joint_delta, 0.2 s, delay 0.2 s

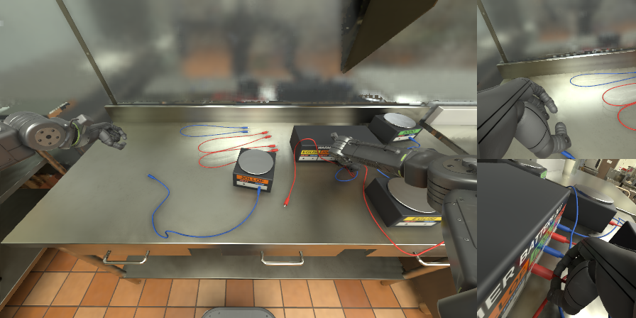R joints 85 43 -117 63 54 -65 140, 635 -453 22, 38 -2 -93, -6 -100 0, 0, tips 13 32 90, 16 45 92, 5 38 53, -8 36 47, -18 35 42. L joints 116 79 -120 103 86 -37 57, 559 361 210, 20 -50 -84, -94 -34 -2, 8, tips 15 -25 90, 15 -54 91, 5 -36 62, -8 -34 55, -18 -33 50. Torso joints 790. Base. Head 0 45. Camera 130 0 563, 71 0 -71, 0 -100 0

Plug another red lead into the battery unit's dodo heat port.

R503511499523492495510500t503509495i502489494m500500501r500500500l500500500 L498496499496502502498501t500500500i500500500m499500500l500500500 B500500501 E500500
